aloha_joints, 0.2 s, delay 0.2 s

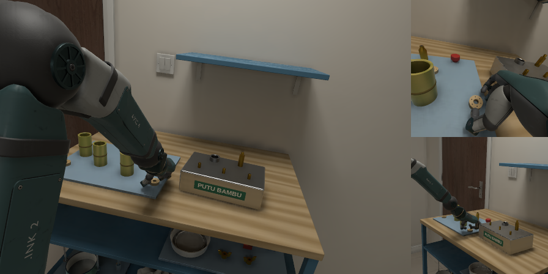R joints -16 13 121 2 39, 574 184 19, 10 42 -90, 97 -24 0, 27, tips 16 18 107, 17 76 108, 6 44 74. Torso joints 477. Camera 39 -225 458, 84 39 -37, 46 -88 12
[-0.283, 0.233, 2.112, 0.029, 0.679, 0.28, 0.016, 0.018, 0.107, 0.017, 0.076, 0.108, 0.006, 0.044, 0.074, 0.477]

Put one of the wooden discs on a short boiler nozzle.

[-0.292, 0.261, 2.110, 0.005, 0.682, 0.28, 0.016, 0.018, 0.107, 0.017, 0.076, 0.108, 0.006, 0.044, 0.074, 0.477]
